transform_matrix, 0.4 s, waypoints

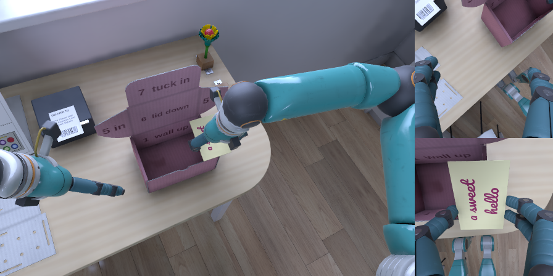R 502 -98 120, 23 -1 -97, 0 -100 1, 66, tips 0 -46 146, 12 37 146, -12 37 146. L 486 191 194, 19 -33 -92, -66 -74 13, 126, tips 0 75 146, 12 -74 147, -12 -74 147. Base. Camera 238 109 746, 39 -27 -88, -40 -91 11
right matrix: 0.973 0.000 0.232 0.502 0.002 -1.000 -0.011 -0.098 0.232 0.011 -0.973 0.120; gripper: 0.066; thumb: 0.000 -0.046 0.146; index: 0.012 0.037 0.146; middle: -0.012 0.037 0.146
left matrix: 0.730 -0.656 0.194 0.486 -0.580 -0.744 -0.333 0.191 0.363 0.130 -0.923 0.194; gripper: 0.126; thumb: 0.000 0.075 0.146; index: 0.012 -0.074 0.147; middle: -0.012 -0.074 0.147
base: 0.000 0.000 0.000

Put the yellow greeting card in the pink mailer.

right matrix: 0.987 0.004 0.160 0.524 0.004 -1.000 -0.004 -0.016 0.160 0.004 -0.987 0.106; gripper: 0.051; thumb: 0.000 -0.040 0.145; index: 0.012 0.032 0.146; middle: -0.012 0.033 0.146
left matrix: 0.729 -0.656 0.195 0.486 -0.579 -0.744 -0.334 0.191 0.364 0.131 -0.922 0.195; index: 0.012 -0.074 0.146
